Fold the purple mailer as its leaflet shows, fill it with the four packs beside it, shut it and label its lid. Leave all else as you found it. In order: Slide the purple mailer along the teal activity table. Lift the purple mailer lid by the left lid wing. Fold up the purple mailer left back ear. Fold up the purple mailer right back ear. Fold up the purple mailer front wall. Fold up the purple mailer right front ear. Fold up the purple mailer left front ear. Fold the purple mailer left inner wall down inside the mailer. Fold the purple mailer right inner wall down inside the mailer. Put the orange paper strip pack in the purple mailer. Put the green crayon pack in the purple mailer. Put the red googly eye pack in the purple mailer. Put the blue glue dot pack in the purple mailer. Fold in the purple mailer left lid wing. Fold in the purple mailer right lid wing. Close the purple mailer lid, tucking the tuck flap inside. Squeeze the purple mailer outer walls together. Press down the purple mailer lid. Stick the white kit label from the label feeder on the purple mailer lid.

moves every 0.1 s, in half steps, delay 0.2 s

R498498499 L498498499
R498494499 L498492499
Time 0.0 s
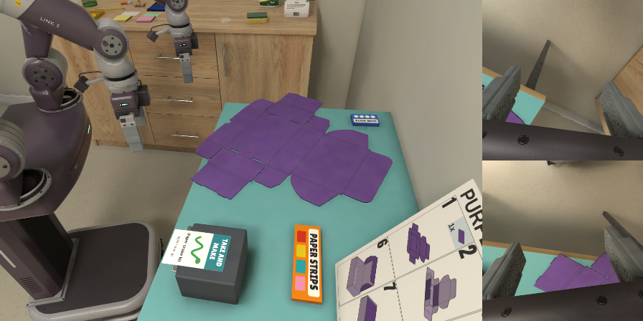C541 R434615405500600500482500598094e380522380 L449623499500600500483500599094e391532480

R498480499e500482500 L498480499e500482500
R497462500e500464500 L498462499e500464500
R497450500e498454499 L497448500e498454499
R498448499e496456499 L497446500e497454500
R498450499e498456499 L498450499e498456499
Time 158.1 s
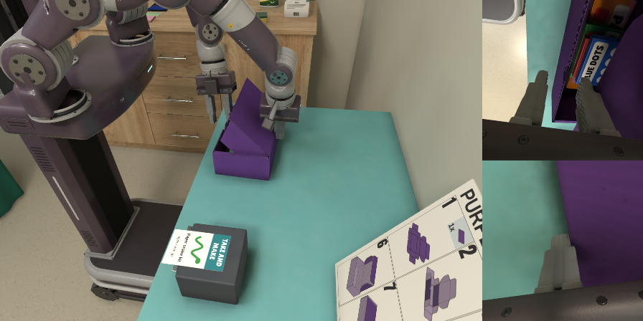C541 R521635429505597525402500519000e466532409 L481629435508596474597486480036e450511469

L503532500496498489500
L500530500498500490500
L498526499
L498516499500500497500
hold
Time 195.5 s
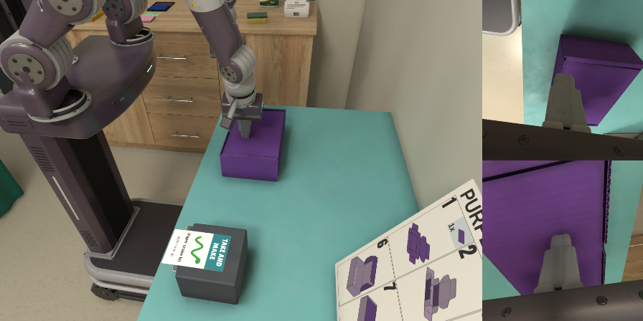C541 R497631426505597526402500518000e460515407 L488615463508596472598486483000e452499486

R497476500 L502496501
R499462494497500500500
R511452475484500500500
R520448451472500500500
R527448439464500499500
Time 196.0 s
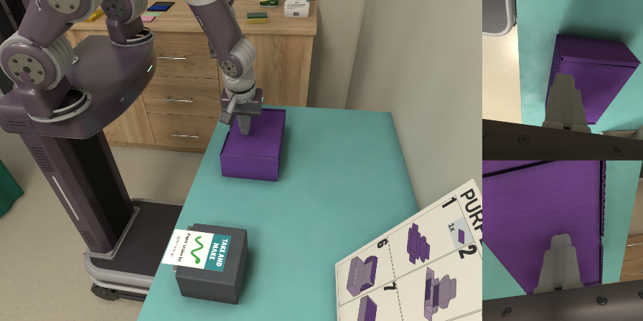C541 R497627425505597525402500518000e457512407 L489615463512595472597483483000e450499486

R526450441463500500500
R518466460474502499500
R506486484
hold
hold
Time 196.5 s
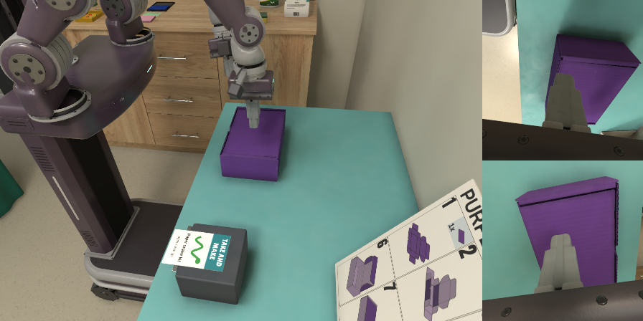C541 R503615413505600500402505518000e453506408 L489615463512595472597483483000e450499486

hold
hold
L498498499
hold
L497498497
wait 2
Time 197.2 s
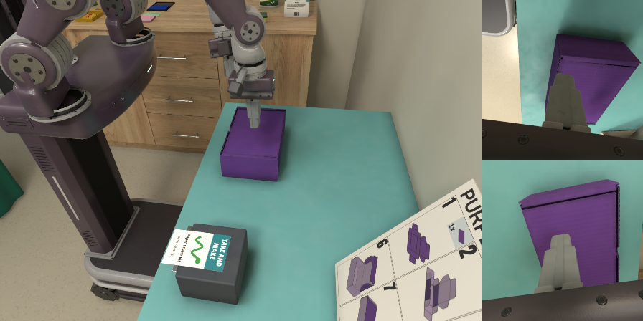C541 R503615412505600499402505518000e453506408 L489615463512595472597483483000e450499486

B499500499
B495501490
B487502473
B478503455
B472504443
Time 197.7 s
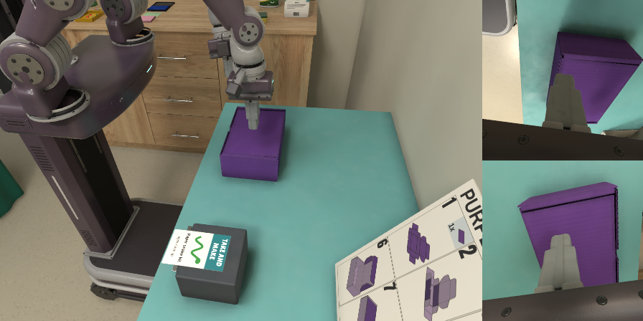C541 R501615411505600498402505520000e451506407 L488615461511595471597483481000e450499486

B469505438
B471505442
B476503452
B485502468
hold
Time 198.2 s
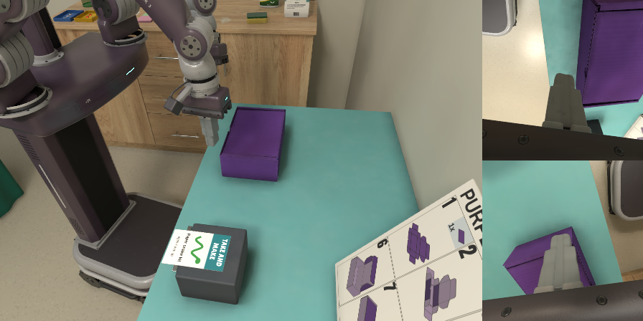C541 R476614395505600497408505539000e429506402 L474615447506595470591483462000e442499479

hold
hold
hold
hold
hold
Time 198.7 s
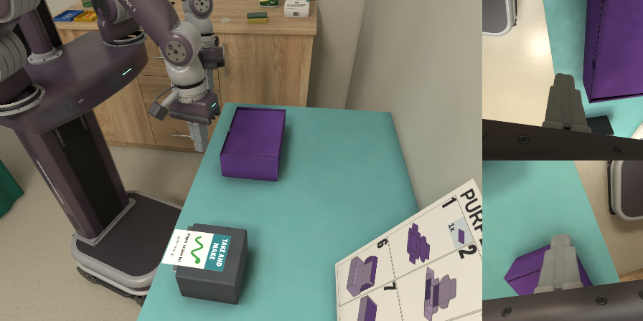C541 R473615392504600497410505543000e423507401 L472615444504595470589483459000e440499477

hold
hold
hold
R489496460495496488540
R477496421491492474540
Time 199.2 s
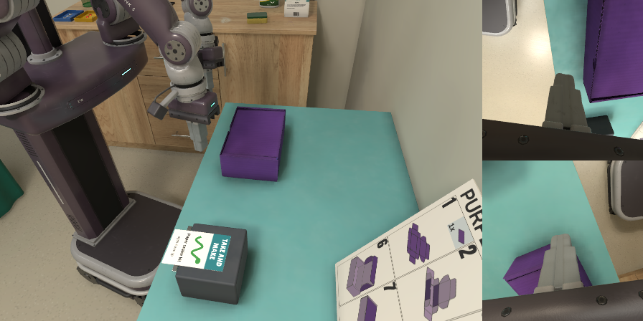C541 R473615392504600497410505543000e423506401 L472615444504595470589483459000e440499477

R469494403489492467540
R469494406487492468540
R477496431488496474540
R482500456488500483540
R485498464490502487530
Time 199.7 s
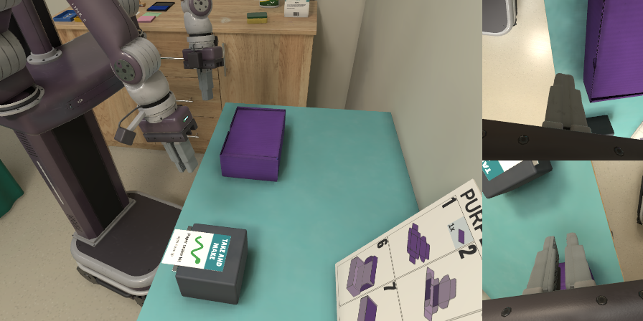C541 R467614372527596490411529536028e415502393 L472615444504595470589483459000e440499477

R486500476495500488500
R488498480497500487500
R488498477497500485500
R489498473496502486500
R481500461493502481500
